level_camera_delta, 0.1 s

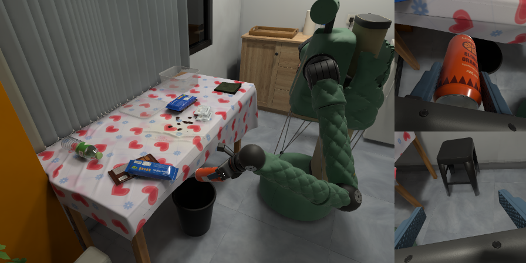R 923 640 2054, -85 50 18, 20 0 98, 110. L 56 664 723, -53 72 45, 65 1 76, 56. Base. Camera 1430, -1 54 84, 100 3 0

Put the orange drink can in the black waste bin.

R500500500500500500500 L517550516501502500496 B500500500
